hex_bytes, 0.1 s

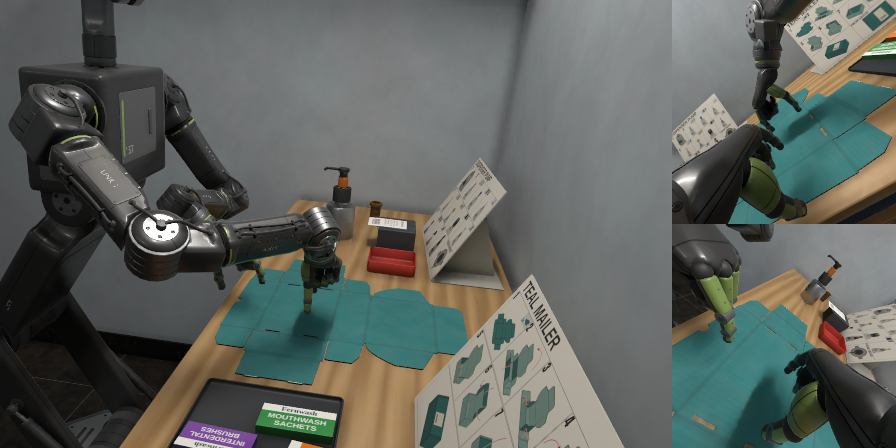R -8 534 1059, -1 100 0, 12 0 99, 54, tips 15 0 125, 16 93 125, 6 44 74, -10 40 67, -21 39 60. L -163 527 1096, 28 96 -4, -95 28 13, 54, tips 15 0 125, 16 -93 125, 6 -44 74, -10 -40 66, -21 -39 60. Base. Camera 1394, 3 32 95, 100 -8 0

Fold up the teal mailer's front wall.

7FC8068AE8008008009178008008008007F17FA8008008008008008008008008008008328B08008008009878007CB7B180783A7AD800800800800800800800800800800800800
